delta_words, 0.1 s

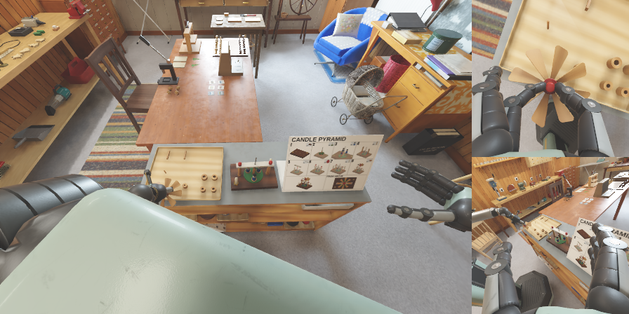R 401 389 170, -77 27 58, 63 14 77, 126, tips 0 -75 145, 23 74 147, 0 74 147, -23 74 147. L -330 724 302, -11 89 44, 96 -1 27, 11, tips 0 15 145, 23 -82 144, 0 -13 146, -23 -89 140. Base. Head 22 56. Camera 835, 0 83 56, 100 0 0

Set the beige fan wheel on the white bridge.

R right 1 L right 45 up 19 away 11 cw 5 close 11t500490496i500502501m500515494r500501501 B500500500 E500499
